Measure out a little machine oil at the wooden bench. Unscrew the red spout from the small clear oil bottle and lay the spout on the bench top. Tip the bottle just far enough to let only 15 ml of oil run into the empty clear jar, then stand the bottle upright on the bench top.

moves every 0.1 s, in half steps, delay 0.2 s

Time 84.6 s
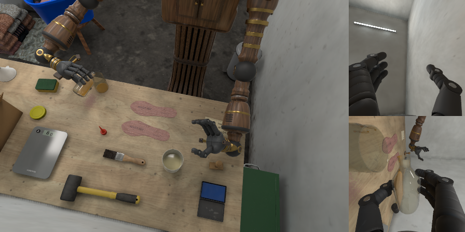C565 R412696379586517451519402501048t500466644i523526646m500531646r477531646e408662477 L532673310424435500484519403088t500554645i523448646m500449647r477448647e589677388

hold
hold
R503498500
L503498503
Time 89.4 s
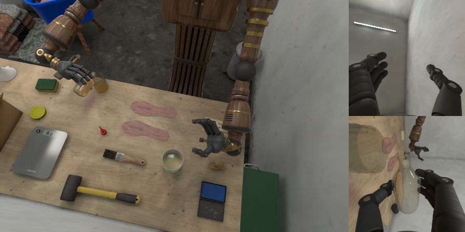C565 R413695379586517451519402501048t500466644i523526646m500531646r477531646e408662476 L533673310424435500484519403088t500554645i523448646m500449647r477448647e589677388

hold
hold
hold
hold
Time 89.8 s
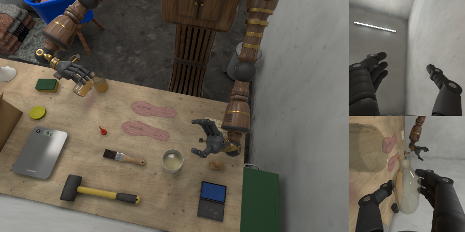C565 R412696379586517451519402501048t500466644i523526646m500531646r477531646e408662477 L532673310424435500484519403088t500554645i523448646m500449647r477448647e589677388

R501500499 L503500500
R501498499497500500500
R503496503493500501500
R501496504491500502500
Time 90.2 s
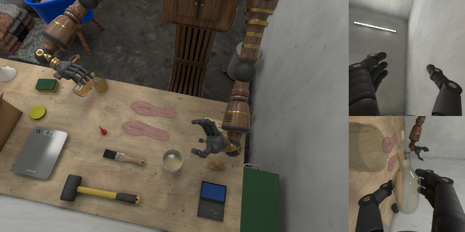C565 R412696379586516451519402501048t500466644i523526646m500531646r477531646e408662477 L532673310424436500483519403088t500554645i523448646m500449647r477448647e589677388

R501496501490500504500 L501498501
R501496499490500504500
R501496499490500504500
R501496501490500504500
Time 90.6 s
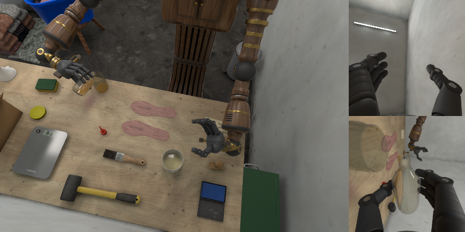C565 R412695380585515450521403508048t500466644i523526646m500531646r477531646e408662478 L532673310424436500484519403088t500554645i523448646m500449647r477448647e589678388

hold
R500498503496500501500 L501498501
R498498504 L500500500
L499500499
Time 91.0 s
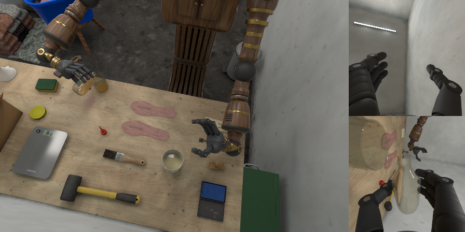C565 R413694379585514449523404513048t500466644i523526646m500531646r477531646e408662478 L533673310424435500484519403088t500554645i523448646m500449647r477448647e589678388

hold
hold
hold
hold
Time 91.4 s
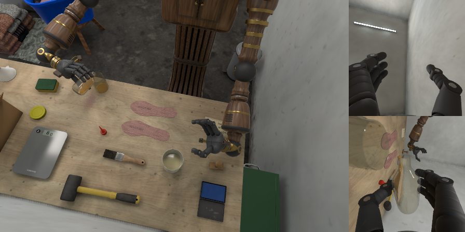C565 R412694380585513449524404514048t500466644i523526646m500531646r477531646e407661479 L532673310424435500484519403088t500554645i523448646m500449647r477448647e589677388

hold
hold
hold
R501498501
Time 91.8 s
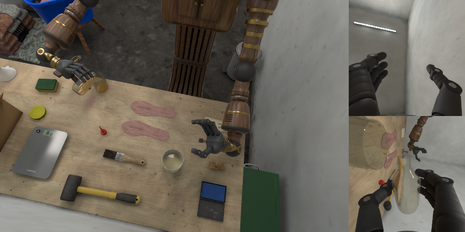C565 R412694379585513449524404514048t500466644i523526646m500531646r477531646e407661479 L532673310424436500484519403088t500554645i523448646m500449647r477448647e589677388

L501498501
R500500500 L499500499
hold
R499498501
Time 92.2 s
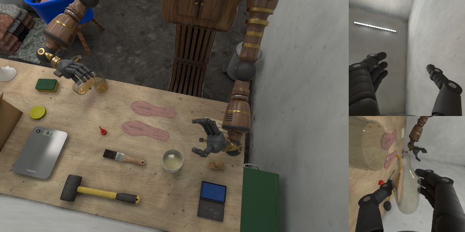C565 R413694380585513449524404514048t500466644i523526646m500531646r477531646e407662478 L533673310424435500484519403088t500554645i523448646m500449647r477448647e589677388

hold
hold
hold
R501500499
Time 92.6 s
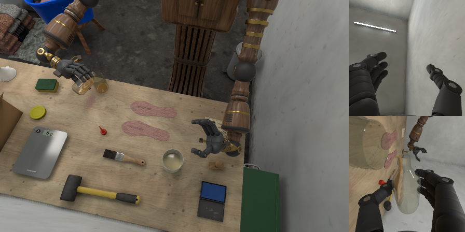C565 R412694380585513449524404514048t500466644i523526646m500531646r477531646e407661479 L532673310424435500484519403088t500554645i523448646m500449647r477448647e589677388

hold
hold
R501500501504500499500
R501500501509500498500
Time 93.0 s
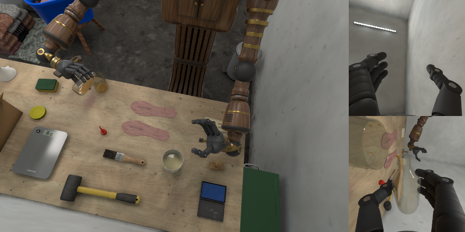C565 R412694379585513449524404514048t500466644i523526646m500531646r477531646e407662478 L533673310424436500484519403088t500554645i523448646m500449647r477448647e589677388

R500500500513500496500
R500504497516500494500
R500504494514500495500
R502502496510500496500
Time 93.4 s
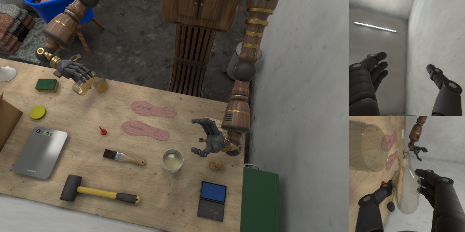C565 R412695380585515450521403507048t500466644i523526646m500531646r477531646e407662478 L532673310424436500484519403088t500554645i523448646m500449647r477448647e589677388

hold
hold
hold
hold
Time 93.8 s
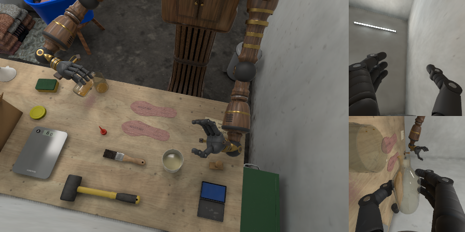C565 R413695379586516451519402501048t500466644i523526646m500531646r477531646e408662477 L533673310424436500484519403088t500554645i523448646m500449647r477448647e589677388

R499500501
hold
hold
hold
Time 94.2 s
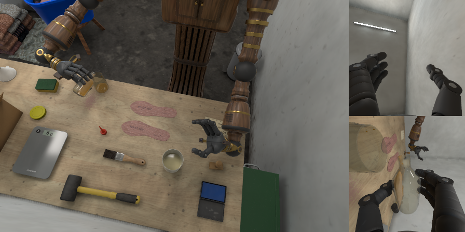C565 R412695379586516451519402501048t500466644i523526646m500531646r477531646e408662477 L533673310424435500484519403088t500554645i523448646m500449647r477448647e589677388

hold
R501498501
R499500501
hold
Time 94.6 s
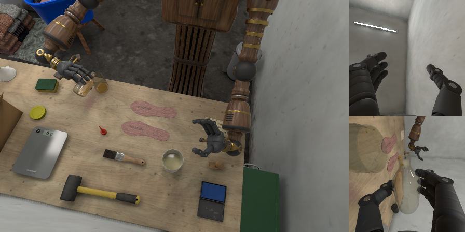C565 R413695379586516451519402501048t500466644i523526646m500531646r477531646e408662477 L533673310424435500484519403088t500554645i523448646m500449647r477448647e589677388

hold
hold
hold
hold
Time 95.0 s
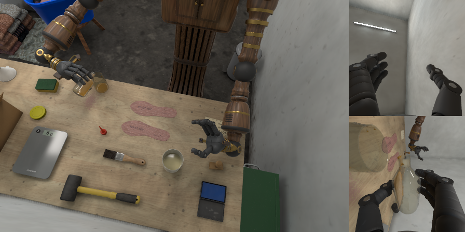C565 R412696379586516451519402501048t500466644i523526646m500531646r477531646e408662477 L532673310424436500484519403088t500554645i523448646m500449647r477448647e589677388

hold
hold
R501498501 L504498504
R503498500
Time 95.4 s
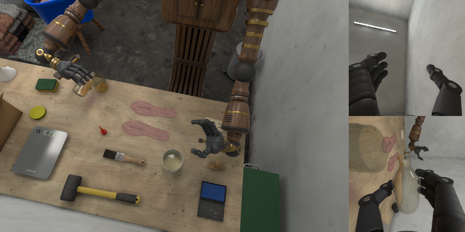C565 R412696379585516451519402501048t500466644i523526646m500531646r477531646e408662477 L532673310424435500483519403088t500554645i523448646m500449647r477448647e589677388

R503498497
hold
hold
hold
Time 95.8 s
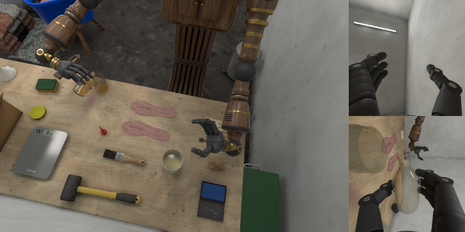C565 R412695379586516451519402501048t500466644i523526646m500531646r477531646e408663477 L533673310424435500484519403088t500554645i523448646m500449647r477448647e589678388

hold
hold
hold
hold
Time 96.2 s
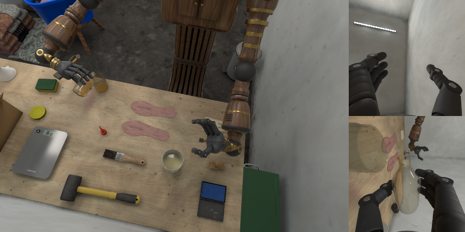C565 R412695379586516451519402501048t500466644i523526646m500531646r477531646e408663477 L533673310424436500484519403088t500554645i523448646m500449647r477448647e589677388

hold
L499498501
hold
hold
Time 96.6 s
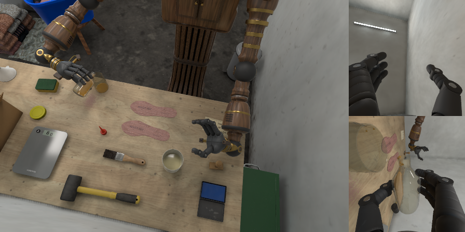C565 R412695379586516451519402501048t500466644i523526646m500531646r477531646e408663476 L533673310424436500484519403088t500554645i523448646m500449647r477448647e589677388

hold
hold
hold
hold
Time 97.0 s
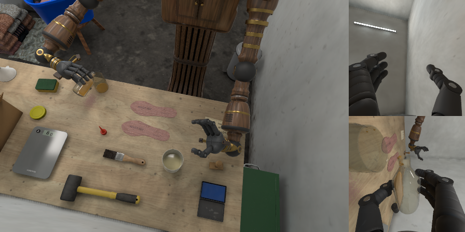C565 R412695379586516451519402501048t500466644i523526646m500531646r477531646e408662477 L532673310424435500484519403088t500554645i523448646m500449647r477448647e589677388

R501498501
R500500500
R499500499
hold
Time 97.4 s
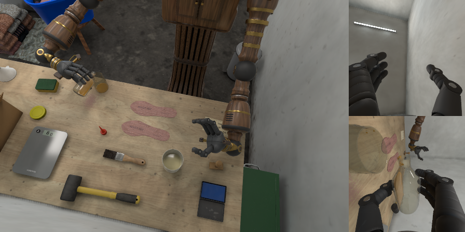C565 R413695379586516451519402501048t500466644i523526646m500531646r477531646e408662477 L533673310424435500484519403088t500554645i523448646m500449647r477448647e589677388

hold
hold
hold
L504500502
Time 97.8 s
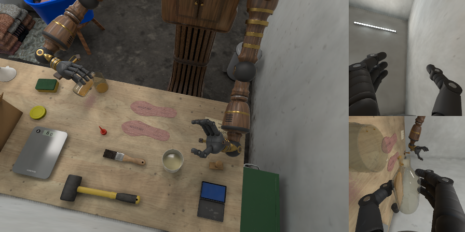C565 R412695379586516451519402501048t500466644i523526646m500531646r477531646e408662477 L532673310424435500484519403088t500554645i523448646m500449647r477448647e589677388

hold
hold
hold
hold
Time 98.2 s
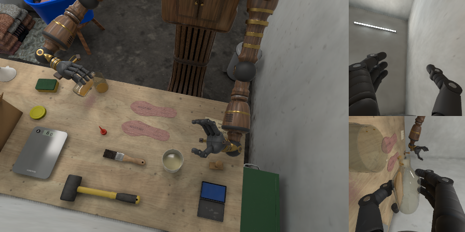C565 R412695379586516451519402501048t500466644i523526646m500531646r477531646e408662477 L533673310424436500484519403088t500554645i523448646m500449647r477448647e589677388

hold
hold
hold
hold
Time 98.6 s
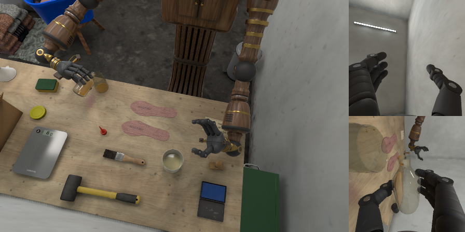C565 R412695379586516451519402501048t500466644i523526646m500531646r477531646e408662477 L533673310424436500484519403088t500554645i523448646m500449647r477448647e589677388

hold
L501498501
hold
hold
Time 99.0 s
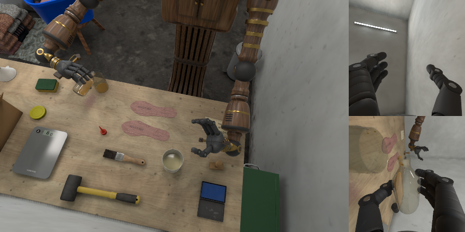C565 R412695380585516451519402501048t500466644i523526646m500531646r477531646e408662477 L532673310424435500483519403088t500554645i523448646m500449647r477448647e589677388

hold
hold
hold
hold
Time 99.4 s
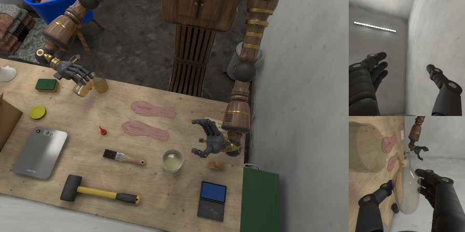C565 R413696379586516451519402501048t500466644i523526646m500531646r477531646e408663477 L533673310424435500484519403088t500554645i523448646m500449647r477448647e589677388

hold
hold
hold
hold
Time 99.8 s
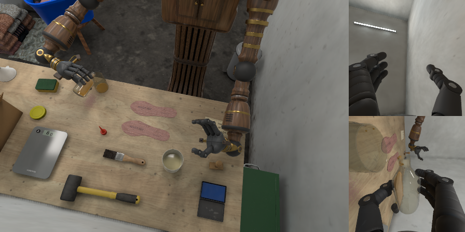C565 R413695379586516451519402501048t500466644i523526646m500531646r477531646e408663476 L533673310424436500484519403088t500554645i523448646m500449647r477448647e589677388

hold
L499500501
R500498506
R500498503500500500500 L500498503
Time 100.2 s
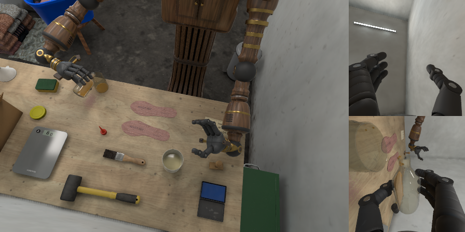C565 R413696378586516451519402501048t500466644i523526646m500531646r477531646e408663476 L533673310424436500484519403088t500554645i523448646m500449647r477448647e589677388

R499500501 L499498501
hold
L499500499
hold
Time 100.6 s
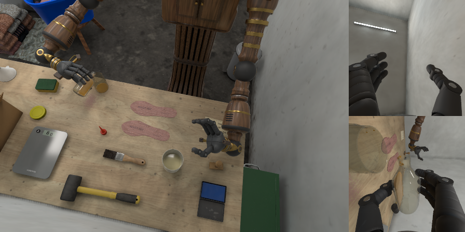C565 R412695379586516451519402501048t500466644i523526646m500531646r477531646e408662477 L533673310424435500484519403088t500554645i523448646m500449647r477448647e589677388

hold
hold
R500498500
hold
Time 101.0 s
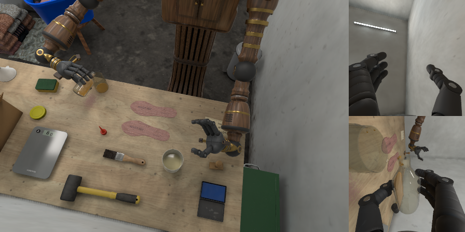C565 R412695379586516451519402501048t500466644i523526646m500531646r477531646e408662477 L532673310424435500484519403088t500554645i523448646m500449647r477448647e589677388

R501498501 L503498503
R501498501
R501500499 L503500500
hold
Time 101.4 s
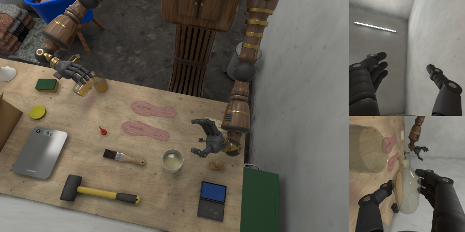C565 R412695380586516451519402501048t500466644i523526646m500531646r477531646e408662477 L532673310424436500483519403088t500554645i523448646m500449647r477448647e589677388

hold
hold
R501498501
hold
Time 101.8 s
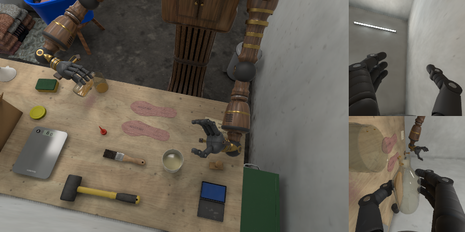C565 R412696379586516451519402501048t500466644i523526646m500531646r477531646e408663476 L533673310424436500484519403088t500554645i523448646m500449647r477448647e589677388

R500498503
R499498501504500499500
R499498501509500498500
R499498501514500495500
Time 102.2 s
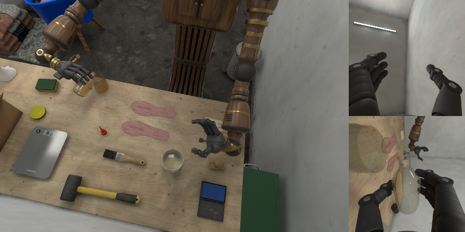C565 R412695379586516451519402500048t500466644i523526646m500531646r477531646e408663477 L532673310424435500484519403088t500554645i523448646m500449647r477448647e589677388

R497498500522500491500
R497498500527500489500
R499496501532500487500
R500490503533500489500
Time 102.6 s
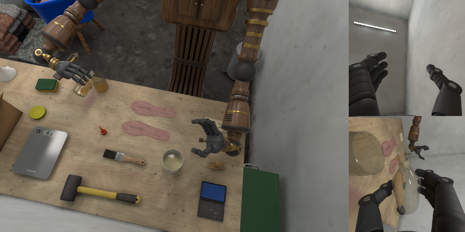C565 R412695379587518453515402490048t500466644i523526646m500531646r477531646e408662475 L532673310424435500484519403088t500554645i523448646m500449647r477448647e589677388

R500488503533500489500
R503488506532500487500
R504486507532500487500
R501484507532500487500 L500498500
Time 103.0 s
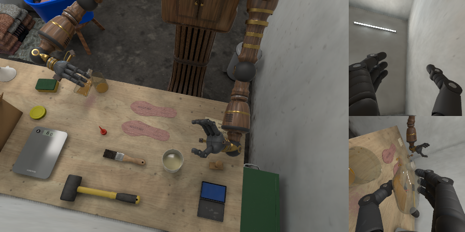C565 R412694379589521458504407463048t500466644i523526646m500531646r477531646e407662473 L533673310424436500484519403088t500554645i523448646m500449647r477448647e589678388

R500486506532500487500 L500500497
R501486504532500487500 L499502499
R503484503532500487500
R503488494532504487500
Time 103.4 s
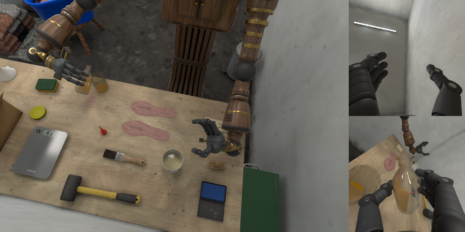C565 R412691381590521463497417444048t500466644i523526646m500531646r477531646e406661472 L533673310424435500484519403088t500554645i523448646m500449647r477448647e589677388

R505492485530508486500 L501498501
R506496473528510483500 L503498500
R503500465526512484500
R502502463526514484500
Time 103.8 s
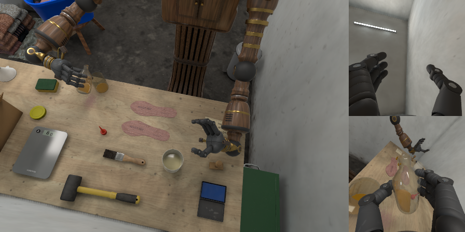C565 R413689379591520465485436425048t500466644i523526646m500531646r477531646e407661470 L532673310424435500484519403088t500554645i523448646m500449647r477448647e589677388

R503500465528514483500
R503500468528514483500
R503502468528514486500
R503514465528514486500
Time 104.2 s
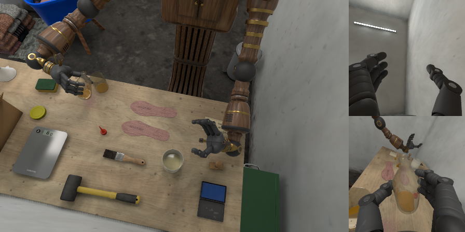C565 R413689371590516460470455416048t500466644i523526646m500531646r477531646e409665464 L533673310424436500484519403088t500554645i523448646m500449647r477448647e589677388

R503528465526514484500
R502540466526514484500
R503552465526514484500 L501500499
R503560465525512486500
